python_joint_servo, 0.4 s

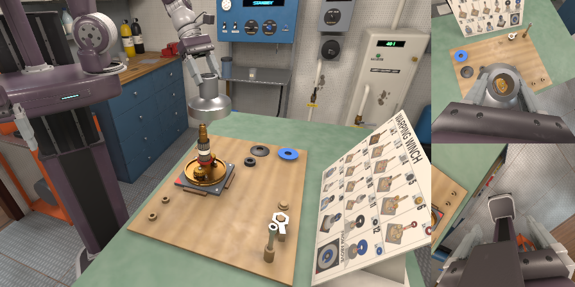R joints -23 13 17 121 0 30 23, 343 -68 292, 0 0 -100, 0 -100 0, 94. L joints 68 -5 33 124 75 30 53, 281 441 333, 56 9 -82, 15 -99 0, 59. Torso joints 915. Base. Camera 910 112 548, -74 41 -53, 50 87 -3
right.servo_j([-0.402, 0.219, 0.302, 2.104, -0.002, 0.518, 0.403])
right.gripper.move(0.094)
left.servo_j([1.180, -0.084, 0.578, 2.158, 1.315, 0.523, 0.924])
left.gripper.move(0.059)
torso.move(0.915)
base.move(0.000, 0.000, 0.000)

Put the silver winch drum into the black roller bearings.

right.servo_j([-0.403, 0.218, 0.303, 2.106, 0.000, 0.516, 0.403])
left.servo_j([0.943, -0.098, 0.632, 2.221, 1.722, 0.429, 0.714])
left.gripper.move(0.049)
